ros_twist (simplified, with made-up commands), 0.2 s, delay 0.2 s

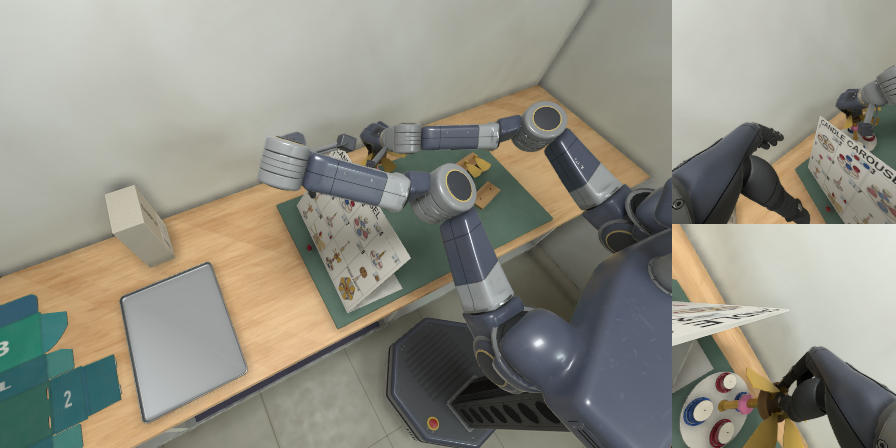R 687 -12 214, 12 -33 -94, 99 11 9, 0, tips 13 39 123, 16 53 126, 6 45 63, -10 43 56, -22 41 51. L 600 291 418, 2 -23 -97, -93 35 -10, 96, tips 15 12 123, 21 -106 124, 4 -106 125, -13 -107 122, -28 -104 102. Base. Camera 198 537 981, 39 -33 -86, -60 -80 4

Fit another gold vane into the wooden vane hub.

right_twist: {linear: {x: 0.001, y: 0.002, z: 0.001}, angular: {x: 0.00, y: 0.00, z: 0.00}}
right_gripper: {position: 0.000}
right_thumb: {thumb_x: 0.000, thumb_y: 0.000, thumb_z: 0.000}
right_index: {index_x: 0.000, index_y: 0.000, index_z: 0.000}
right_middle: {middle_x: 0.000, middle_y: 0.000, middle_z: 0.000}
right_ring: {ring_x: 0.000, ring_y: 0.000, ring_z: 0.000}
right_little: {little_x: 0.000, little_y: 0.000, little_z: 0.000}
left_twist: {linear: {x: 0.000, y: 0.000, z: 0.000}, angular: {x: 0.00, y: 0.00, z: 0.00}}
left_gripper: {position: 0.096}
left_thumb: {thumb_x: 0.000, thumb_y: 0.000, thumb_z: 0.000}
left_index: {index_x: 0.000, index_y: 0.000, index_z: 0.000}
left_middle: {middle_x: 0.000, middle_y: 0.000, middle_z: 0.000}
left_ring: {ring_x: 0.000, ring_y: 0.000, ring_z: 0.000}
left_little: {little_x: 0.000, little_y: 0.000, little_z: 0.000}
cmd_vel: {linear: {x: 0.000, y: 0.000}, angular: {z: 0.00}}
